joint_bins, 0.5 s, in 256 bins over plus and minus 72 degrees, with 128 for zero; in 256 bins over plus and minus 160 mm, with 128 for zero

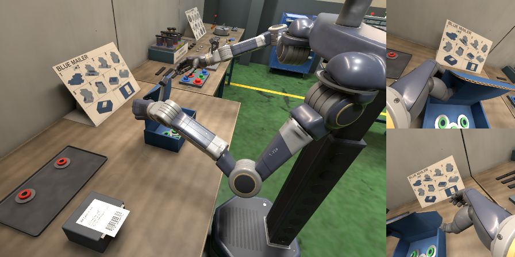R joints 85 87 -109 106 26 -11 129, 546 -293 1057, 50 70 -51, 82 -57 2, 64, tips 15 7 124, 21 86 126, 4 86 125, -13 87 122, -27 88 109. L joints 19 40 -38 77 55 -48 40, 632 -4 1023, 7 -86 -50, -100 -8 0, 4, tips 14 -32 122, 19 -49 124, 3 -52 125, -12 -55 120, -28 -88 110. Torso joints 622. Base. Camera 379 710 1481, 7 -79 -61, -99 -14 8

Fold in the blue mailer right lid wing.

91 135 108 74 133 171 141 169 128 128 128 128 128 128 128 128 128 128 128 128 128 128 128 128 128 128 129 127 127 129 0 127 128 128 128 129 128 128 130 127 128 128 129 128 128 128 127 128 128 128
